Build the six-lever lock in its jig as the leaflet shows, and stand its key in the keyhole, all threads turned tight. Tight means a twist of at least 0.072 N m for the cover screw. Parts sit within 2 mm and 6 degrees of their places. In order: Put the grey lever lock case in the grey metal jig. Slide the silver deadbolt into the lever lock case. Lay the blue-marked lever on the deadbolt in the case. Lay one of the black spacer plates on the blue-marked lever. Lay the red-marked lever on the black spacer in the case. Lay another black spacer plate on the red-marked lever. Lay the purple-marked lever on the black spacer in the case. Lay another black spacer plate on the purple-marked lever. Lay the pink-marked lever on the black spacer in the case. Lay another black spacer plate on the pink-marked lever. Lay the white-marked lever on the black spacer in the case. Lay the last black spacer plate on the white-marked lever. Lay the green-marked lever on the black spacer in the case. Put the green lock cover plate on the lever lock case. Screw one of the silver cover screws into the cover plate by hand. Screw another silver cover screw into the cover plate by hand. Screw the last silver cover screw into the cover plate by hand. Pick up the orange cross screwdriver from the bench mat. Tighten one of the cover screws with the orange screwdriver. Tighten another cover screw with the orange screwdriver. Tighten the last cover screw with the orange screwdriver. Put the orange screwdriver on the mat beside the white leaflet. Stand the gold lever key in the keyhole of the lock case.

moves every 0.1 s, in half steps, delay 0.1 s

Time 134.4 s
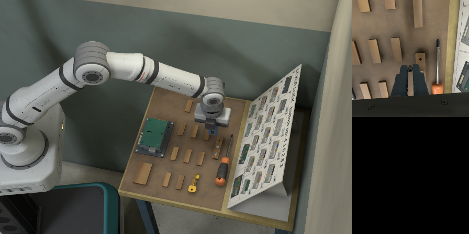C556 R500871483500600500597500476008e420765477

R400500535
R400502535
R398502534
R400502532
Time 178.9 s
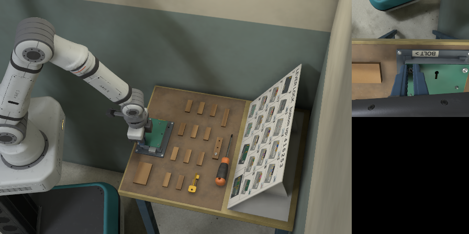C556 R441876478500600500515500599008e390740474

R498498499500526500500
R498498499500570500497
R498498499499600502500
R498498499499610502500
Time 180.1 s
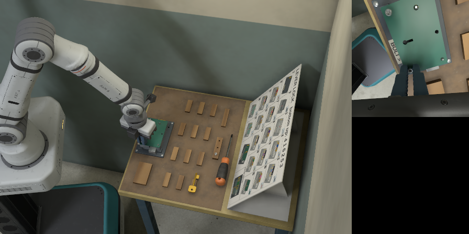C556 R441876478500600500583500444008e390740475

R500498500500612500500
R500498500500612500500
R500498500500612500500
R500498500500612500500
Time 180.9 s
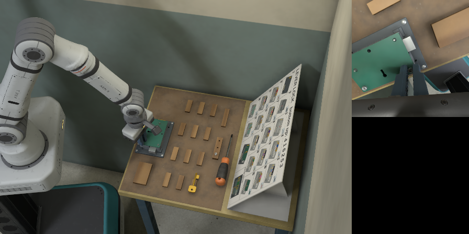C556 R441876478500600500436500423008e390740474

R498498499499610502500
R498498499500612500500
R498498499498612499500
R498498499497612500500
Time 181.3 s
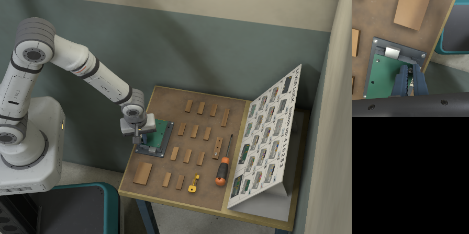C556 R441876478500600500400500496008e390740474

R498498499500612500500
R498498499500610500500
R498498499500610500500
R498498499499612502500
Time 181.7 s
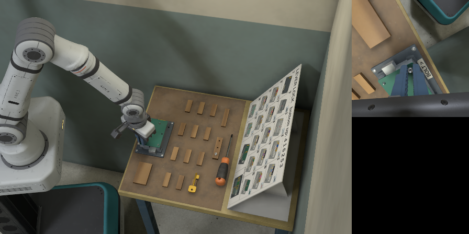C556 R441876478500600500430500571008e390740474

R498498499499588502500
R498498499500542500500
hold
hold
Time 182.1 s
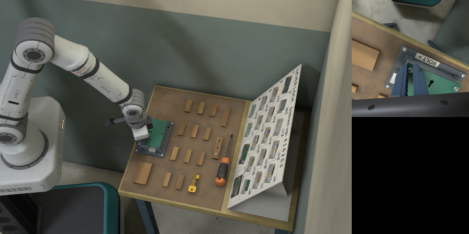C556 R441876478500600501473499596008e390740474

R498498499497498500506
hold
R498498499500500500500
R500500500
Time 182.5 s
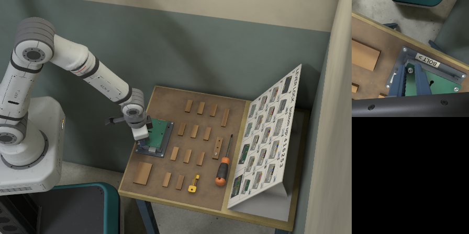C556 R441876478500600500473500596014e390740475

R502500501500492500500
R500500500500452500500
R500500500500412500500
R500500500500392500500
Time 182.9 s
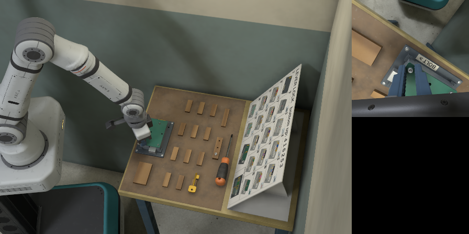C556 R441876478500600500451500587014e390740475

R500498500500388500500
R500498500502388501500
R500498500502390501500
R500500500500390500500
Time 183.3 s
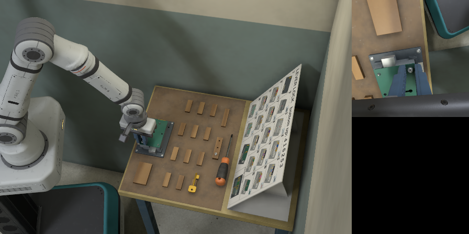C556 R441876478500600500403500522014e390740475

R498500499500388500500
R500500500500388500500
R500500500502388501500
R500500500502388501500
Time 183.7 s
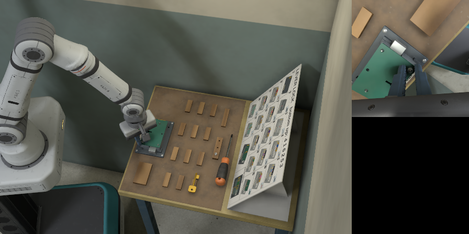C556 R441876478500600500418500443014e390740475

R500498500500388500500
R500498500500390500500
R500500500500390500500
R500500500502388501500
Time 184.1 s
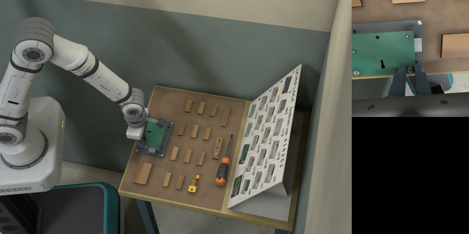C556 R441875478500600500487500401014e390740475

R498500499502388501500
R500500500500388500500
R500500500500388500500
R500500500500388500500
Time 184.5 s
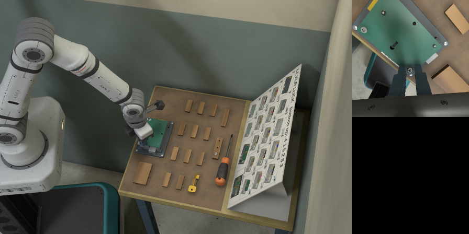C556 R441876478500600500566500425014e390740475

R500500500501390498500
R500498500501390498500
R500498500500388500500
R500500500500388500500
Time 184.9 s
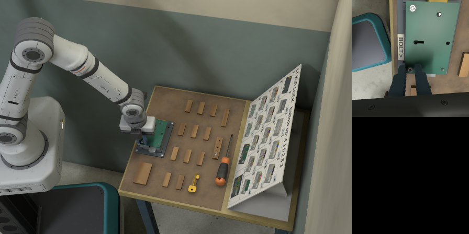C556 R441875478500600500600500498014e390740474

R500500500500388500500
R498500499500390500500
R500500500500390500500
R500500500500388500500
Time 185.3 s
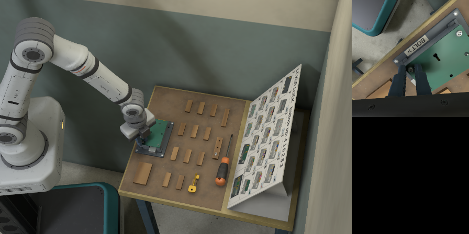C556 R441876478500600500569500573014e390740474

R500500500502396501500
R500498500502434501500
R500498500500476500500
hold
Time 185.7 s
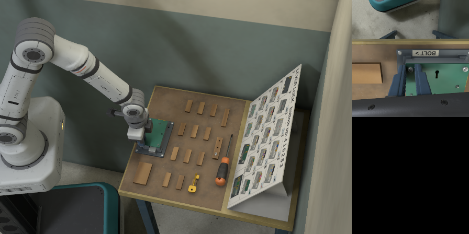C556 R441875478500600500515500599014e390740474

R499500502500502500493
R500500500
R500500500500500500500
hold
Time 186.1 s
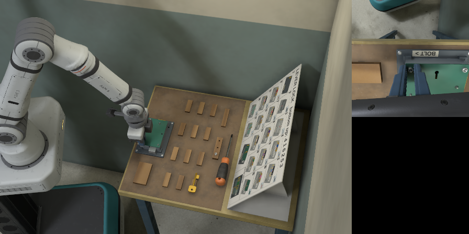C556 R441875478500600500515500599009e390740474

hold
hold
R498500499500508500497
R498500499500546500500
R498500499500588500500
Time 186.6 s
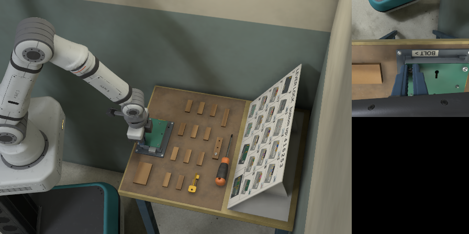C556 R441876478500600500522500598008e390740474

R498500499500608500500
R498500499499612502500
R498500499499612502500
R498500499498612499500
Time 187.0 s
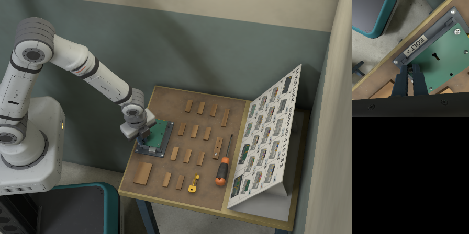C556 R441876478500600500585500553008e390740474

R500500500498612499500
R500500500499612502500
R498500499499612502500
R500500500500612500500
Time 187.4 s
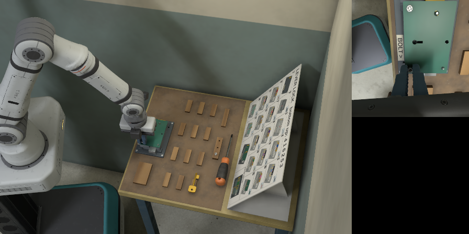C556 R441876478500600500596500473008e390740475

R500500500500610500500
R500500500500610500500
R500500500500612500500
R500500500500612500500
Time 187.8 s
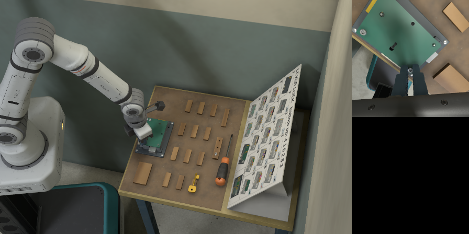C556 R441876478500600500544500410008e390740475

R498500499500612500500
R498500499500612500500
R500500500500612500500
R498500499499612502500
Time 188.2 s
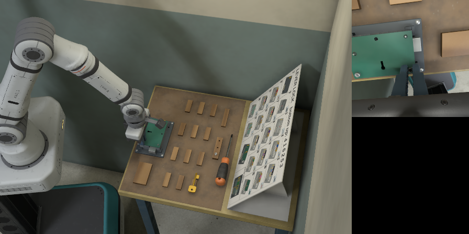C556 R441876478500600500463500407008e390740474

R498500499499610502500
R500500500500610500500
R500500500500612500500
R500500500500612500500
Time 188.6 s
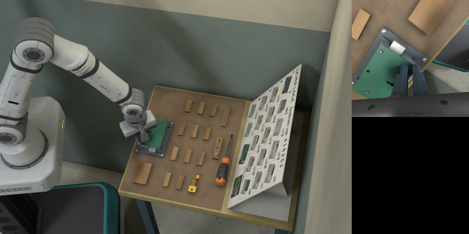C556 R441876478500600500406500465008e390740475

R498500499498612499500
R498500499497612500500
R498500499499610502500
R498500499500610500500
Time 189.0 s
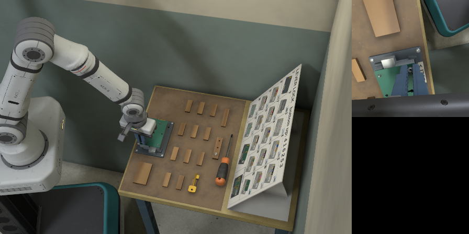C556 R441876478500600500411500546008e390740475

R498500499500612500500
R498500499500604500500
R498500499500566500500
hold
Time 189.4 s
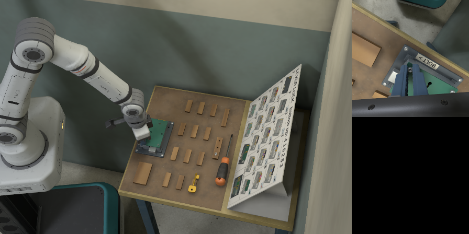C556 R441876478500600500469500595008e390740474

hold
hold
R498500499499500502506
hold
R498500499500498500500
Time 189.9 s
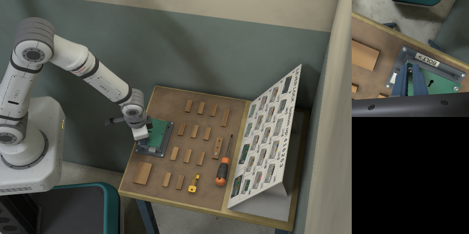C556 R441876478500600500473500596008e390740474

hold
R502500501500474500500
R502500501500430500500
R500498500500400500500
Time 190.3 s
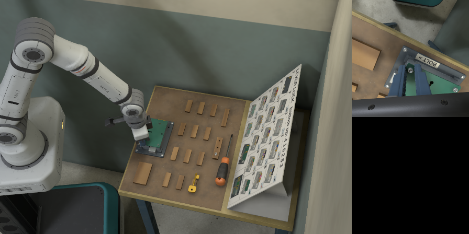C556 R441876478500600500466500594014e390740474

R498498499500390500500
R500500500500388500500
R500500500502388501500
R500498500502388501500
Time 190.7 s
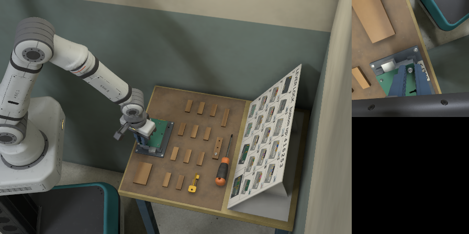C556 R441876478500600500409500542014e390740475

R500498500500390500500
R500500500500390500500
R500500500500388500500
R500500500502388501500
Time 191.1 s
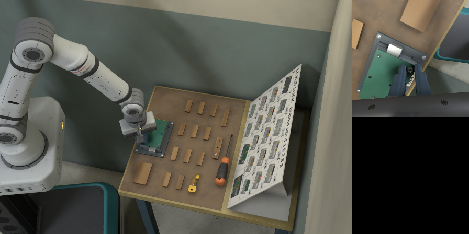C556 R441876478500600500408500461014e390740475

R500500500502388501500
R500500500500388500500
R500500500500388500500
R500498500500390500500
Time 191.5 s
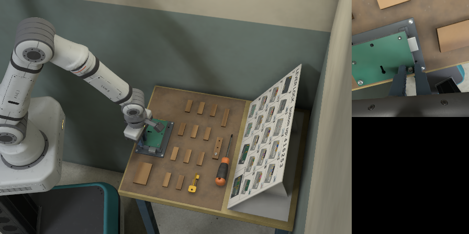C556 R441876478500600500468500405014e390740475

R500500500502390501500
R498500499502388501500
R498500499500388500500
R500500500501388498500
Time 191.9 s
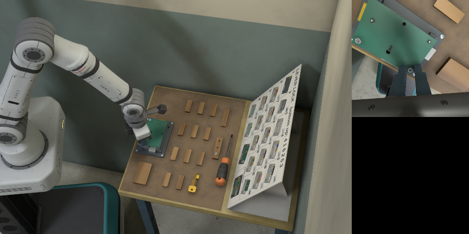C556 R441876478500600500548500412014e390740474

R500500500501388498500
R500500500500390500500
R500498500500390500500
R500498500500388500500
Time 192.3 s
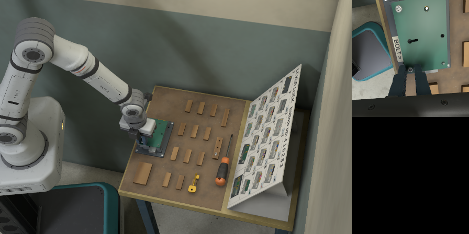C556 R441876478500600500597500477014e390740474

R500500500500388500500
R500500500500388500500
R500500500500388500500
R500500500500390500500
